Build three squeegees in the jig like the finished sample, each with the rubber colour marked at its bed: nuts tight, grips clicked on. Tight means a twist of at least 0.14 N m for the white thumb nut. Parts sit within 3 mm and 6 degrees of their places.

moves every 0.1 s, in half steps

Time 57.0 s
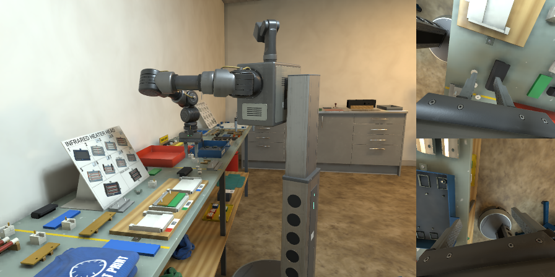C511 R559584741500600500599500514110e613491749 L478595605500600499401500516038e440500562

L550510605502498501500e531492627
L540534585503492499500e530522596
L527552555503488499500
L512552526502488501500
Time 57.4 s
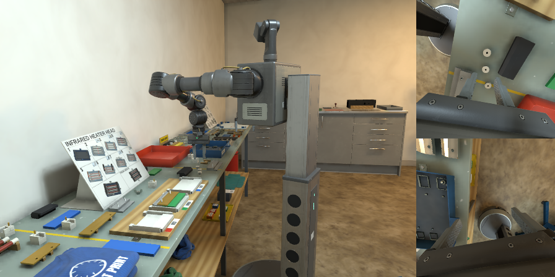C511 R559585741500600500599500514110e613491749 L486602620500600500400500510038e446503583

L502536505502492501500
L499518497
hold
L500498500500500500500
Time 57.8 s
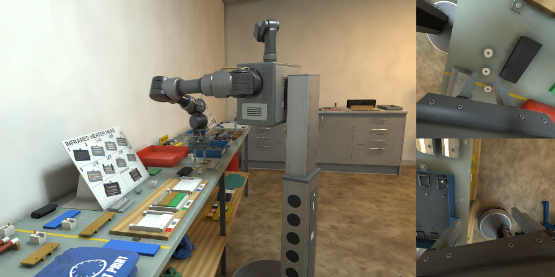C511 R559584741500600500599500514110e613491749 L486605620500600501400500507038e447508584

hold
hold
L499530497
L497556496
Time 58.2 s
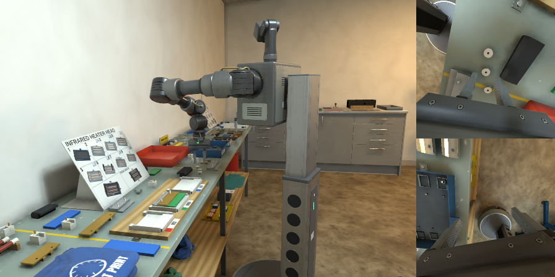C511 R559584741500600500599500514110e613491749 L486609620500600500400500507038e447509584

L497560496
L499544497
L501526498500500500500
hold
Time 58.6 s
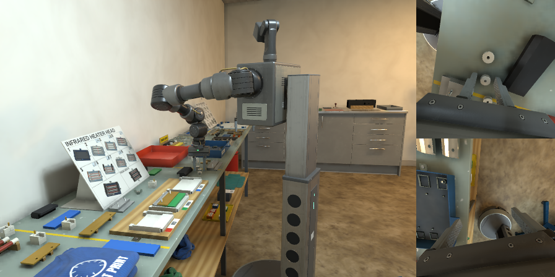C511 R559584741500600500599500514110e613491749 L486617620500600500400500507038e447517584

L500502500
L500500500
L500500500500500500474
hold
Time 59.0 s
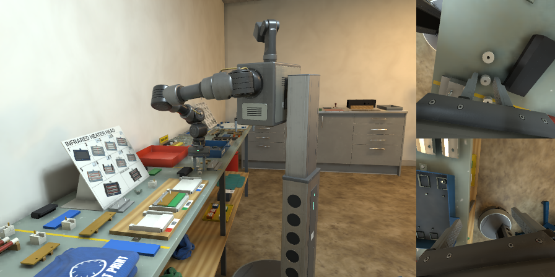C511 R559584741500600500599500514110e613491749 L486617620500600500400500507027e447518584

L500500500
hold
hold
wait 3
L500462500500498500500
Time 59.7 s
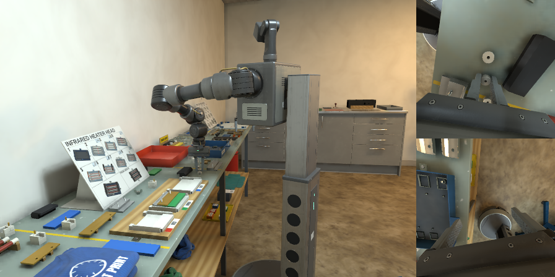C511 R559584741500600500599500514110e613491749 L486617620500600500400500507021e447518584

L499424497500494500500e492436498
L492394485500488500500e484408482
L484394464498480499500
L466426427498468499500
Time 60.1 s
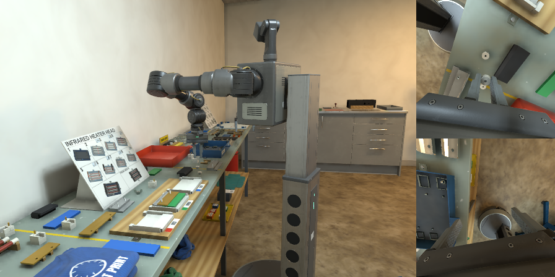C511 R559585741500600500599500514110e613490749 L483596615500600500400500496021e445502580

L449468392498460499500
L439494372500456500500
L438500369500456500500e483494339
L439502372498456499500e496492335
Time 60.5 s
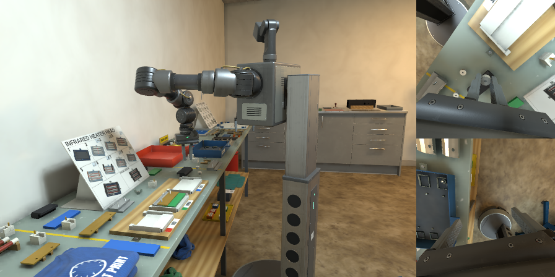C511 R558584740500600500599500514110e613491749 L471594590500600501406500466021e439499551

L442500375498454499500
L448498371500454500500
L456500369500456500500
L465500364499456502500
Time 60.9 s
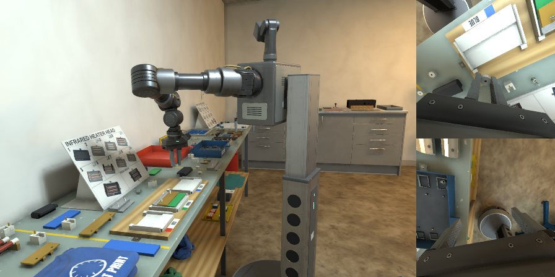C511 R559585741500600500599500514110e613490749 L461594564501600501422501438021e444499514

L476502363497456501500
L488500362498456499500
L494498362500458500500
L495500361499458502500
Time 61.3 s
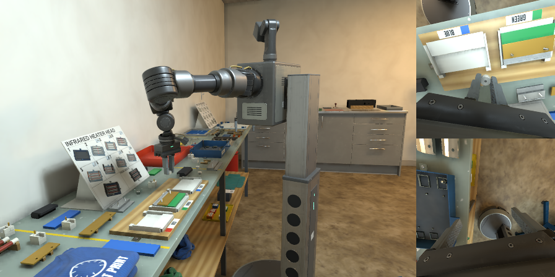C511 R559584741500600500599500514110e613490749 L458594535501600501445501417021e464503482

L496502363497456501500
L496502363498456499500
L495504365498456499500e614510428
L496516383499460502500e584490453
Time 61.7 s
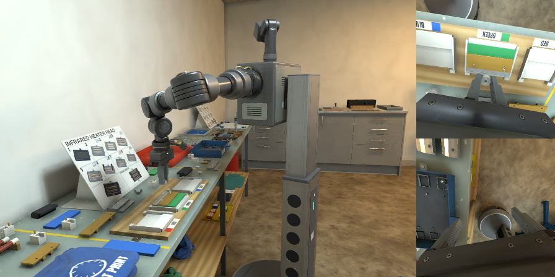C511 R559584740500600500599500514110e613490749 L457595507501600501473501404021e489508463

L495530407497464501500e551486476
L496538447497472501500e520490490
L496538480499482502500e499500502
L499526497
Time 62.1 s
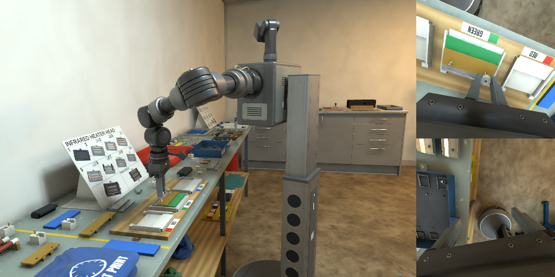C511 R559584741500600500599500514110e613491749 L457603497500600500490500401021e495506460

L499510502500498500500
hold
L500498500
hold
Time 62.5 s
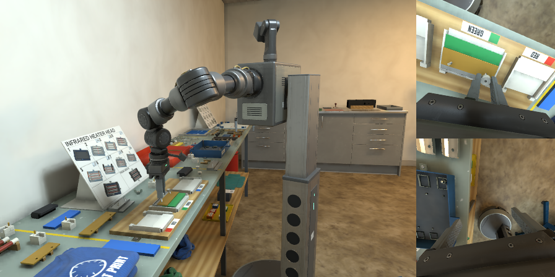C511 R559584741500600500599500514110e613490749 L457603497501600500490500400021e495506460

hold
hold
L499500502
hold
hold
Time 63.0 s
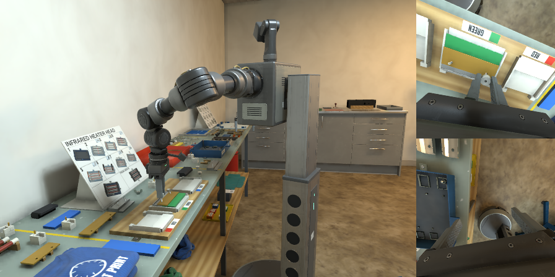C511 R559584741500600500599500514110e613490749 L456603498501600500490500400021e495506460

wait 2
L503502499499500502500
L504504497
hold
L503504499
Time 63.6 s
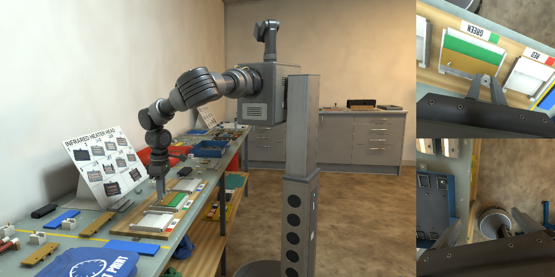C511 R559584741500600500599500514110e613490749 L457604497500600500490500400021e495506460

L500506500
L500508500
L500510500
L500510500
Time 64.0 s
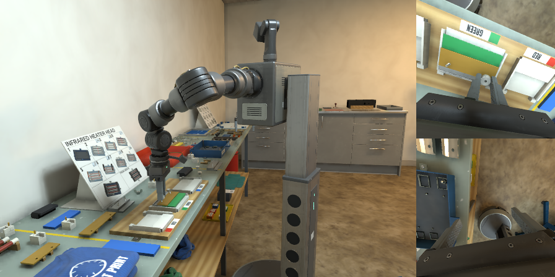C511 R559584741500600500599500514110e613490749 L457605497500600500490500400021e495506460

L500510500
hold
L502504501
hold
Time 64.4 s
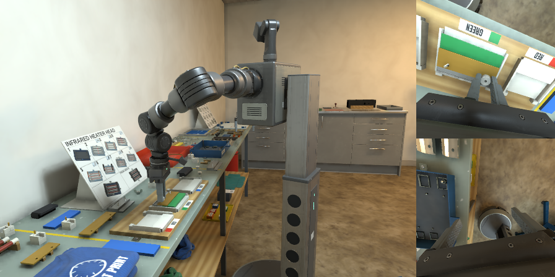C511 R559584741500600500599500514110e613490749 L457607497500600500490500400021e494506461

hold
L500500500
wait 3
L500500500500524500504
L500500500500550500500
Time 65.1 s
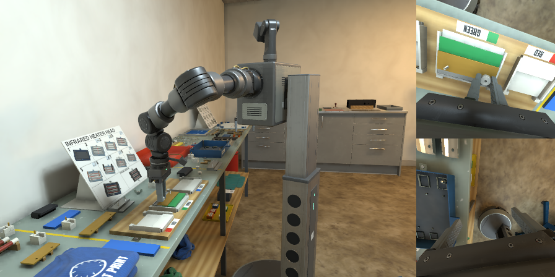C511 R559584741500600500599500514110e613490749 L457607497500600500480500402021e494506461

L500500500500578500500
L500502500500596500500
L500502500500604500500e502502501
L500502500500608500500
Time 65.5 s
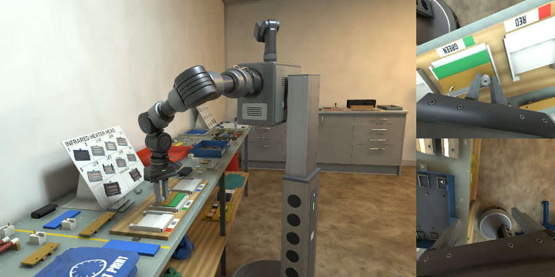C511 R559584741500600500599500514110e613491749 L457607497500600500423500437021e494505461

L500502500500610500500
L500502500500610500500
L502502501500610500500
L502502501500608500500e502500501
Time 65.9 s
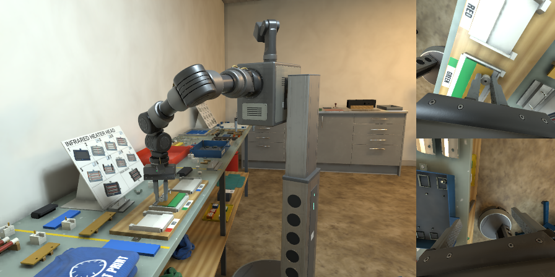C511 R559584741500600500599500514110e613491749 L457607497500600500400500509021e493504461

L502502501500608500500
L500502500500610500500
L500502500500610500500
Re502500501 L500502500500608500500e500502500
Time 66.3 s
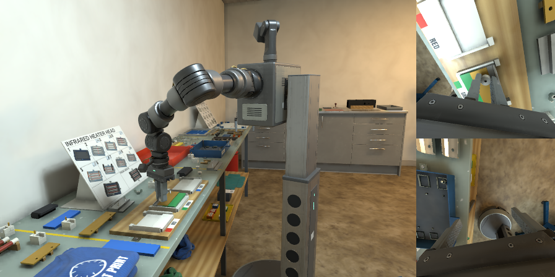C511 R559584741500600500599500514110e613491749 L457607497500600500436500577021e493504461

L500502500500608500500
L500502500500610500500
L500502500500610500500
L500502500500608500500
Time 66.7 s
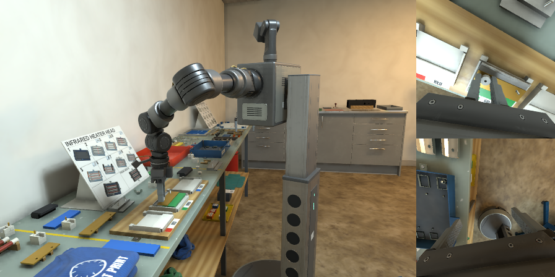C511 R559584741500600500599500514110e613491749 L457607498500600500508500600021e492503461

Re502500501 L500502500500608500500e500502500
L501502498500610500500
L501502498500610500500
L501502498500608500500
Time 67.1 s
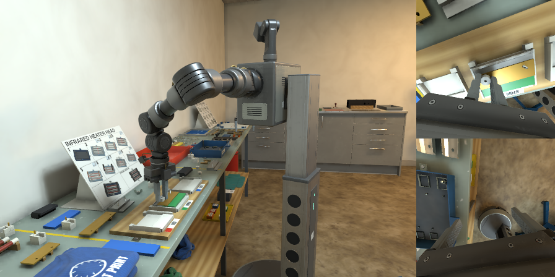C511 R559584741500600500599500514110e613491749 L457607498500600500576500565021e492503461

L501502498498608499500
L501502498498610499500e498500499
L501502498500610500500
L500502500500608500500
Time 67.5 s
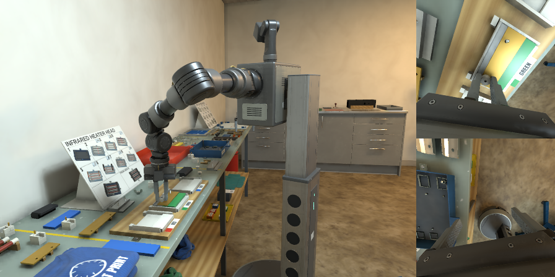C511 R559584741500600500599500514110e613491749 L457607498500600500600500493021e492503462

L500502500498592499500
L500502500500570500515e501502498
L500502500501520498508
L500502500500468500500
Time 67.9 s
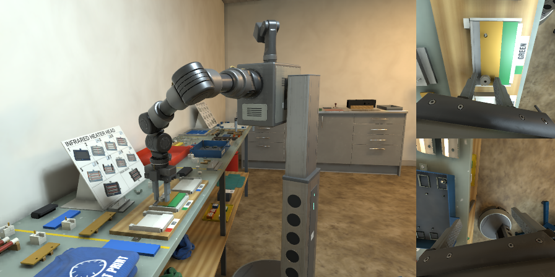C511 R559584741500600500599500514110e613491749 L457607498500600500592500461036e492503462

L498500499500426500500
L500500500500402500500
L500498500500392500500e502504496
L500500500500390500500
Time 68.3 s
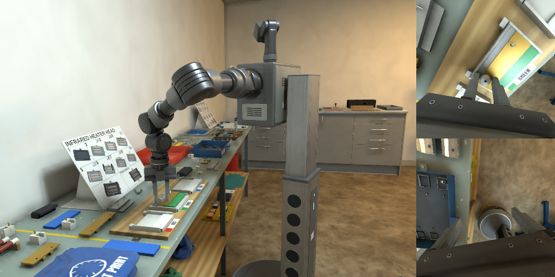C511 R559584741500600500599500514110e614491749 L457607498500600500596500527029e492503462

L500500500500390500500
L501500498500388500500
L500498500500390500500e504504497
L500500500500390500500
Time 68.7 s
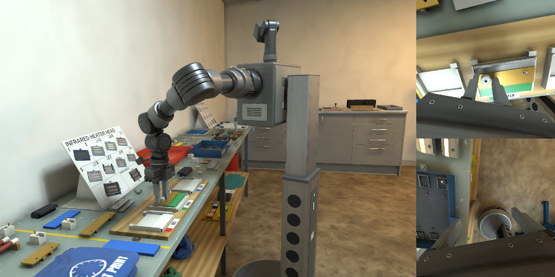C511 R559584741500600500599500514110e614491749 L457607497500600500549499587029e492503462

L500500500500390500500
L500500500498390499500
Re502500501 L500500500498390499500e503506499
L500500500500390500500
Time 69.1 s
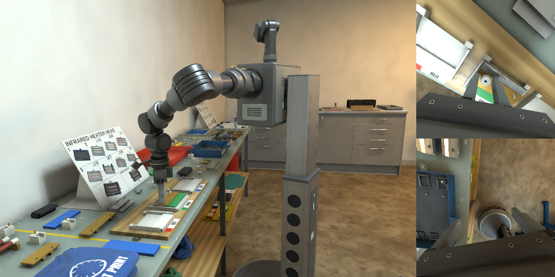C511 R559584741500600500599500514110e614491749 L457607497501600500472500596029e492504462

L500500500499392502500
L503500499500390500500
L499500502500392500500e504502500
L500500500500390500500
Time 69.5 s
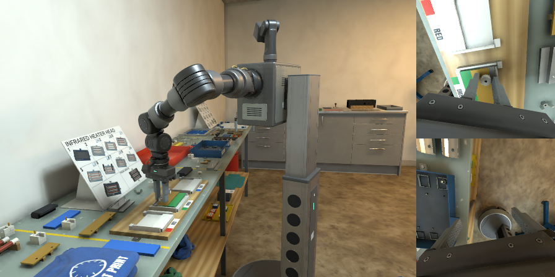C511 R559584741500600500599500514110e614491749 L457607497500600500413500549029e493504461

L500500500500390500500
L500500500500390500500e504504500
L500500500500390500500
L500500500500390500500
